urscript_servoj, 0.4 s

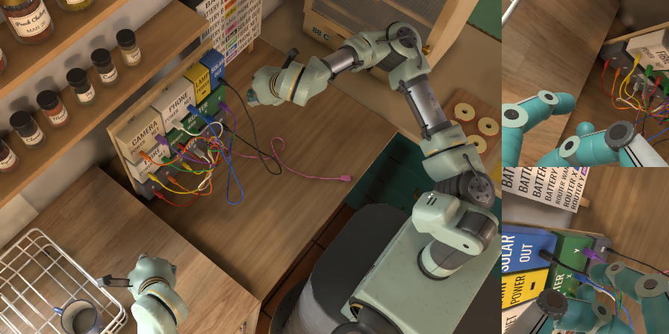R joints 108 30 -86 105 110 -121 -52, 592 -153 318, 61 -17 -77, -75 21 -63, 21, tips 0 28 101, 11 7 146, -12 7 147. L joints 81 75 -52 121 -119 95 -7, 485 338 298, 58 -27 -77, 70 -31 64, 29, tips 0 -29 102, 17 -9 146, -17 -9 146. Torso joints 385. Base. Camera 148 435 1333, 27 -36 -89, -77 -64 2
servoj([1.8901, 0.5299, -1.5070, 1.8406, 1.9232, -2.1043, -0.9049]) # right
rq_move(218) # right
set_thumb([0.000, 0.028, 0.101]) # right
set_index([0.011, 0.007, 0.146]) # right
set_middle([-0.012, 0.007, 0.147]) # right
servoj([1.4219, 1.3099, -0.9010, 2.1053, -2.0852, 1.6660, -0.1225]) # left
rq_move(203) # left
set_thumb([0.000, -0.029, 0.102]) # left
set_index([0.017, -0.009, 0.146]) # left
set_middle([-0.017, -0.009, 0.146]) # left
set_torso([0.385])
set_base([0.000, 0.000, 0.0000])

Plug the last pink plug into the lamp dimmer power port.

servoj([2.0872, 0.4599, -1.8009, 1.9717, 2.1578, -2.1650, -0.3295]) # right
set_index([0.012, 0.007, 0.146]) # right
servoj([1.4222, 1.3091, -0.9014, 2.1050, -2.0861, 1.6667, -0.1223]) # left
set_index([0.016, -0.009, 0.146]) # left
set_middle([-0.017, -0.010, 0.146]) # left
